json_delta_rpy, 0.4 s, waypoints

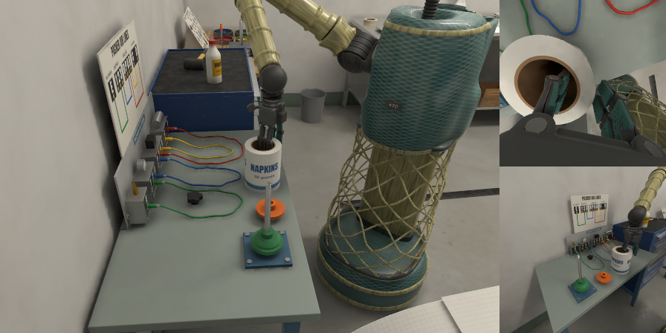R 562 -273 944, 0 -1 -100, -100 -9 0, 50. Base. Camera 1439 369 1577, -64 -53 -56, -64 77 0

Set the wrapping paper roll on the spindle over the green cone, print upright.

{"arm": {"position": {"x": 0.4, "y": 0.1, "z": -7.8}, "rotation": {"roll": 0.0, "pitch": -0.2, "yaw": 0.0}}, "base": {"forward": 0.7, "left": 0.0, "turn_left": 0.0}}
